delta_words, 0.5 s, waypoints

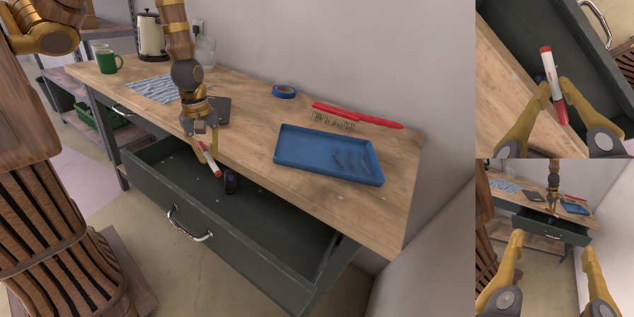R -365 183 83, 60 29 75, 79 -6 -61, 100. L -49 373 483, 23 97 -12, -87 15 -48, 15. Camera 546, 5 61 79, 100 -8 0

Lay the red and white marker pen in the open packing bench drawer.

R right 1 near 1 tipaway 0 L right 1 down 96 near 16 tipnear 4 ccw 23 tipleft 1 close 6
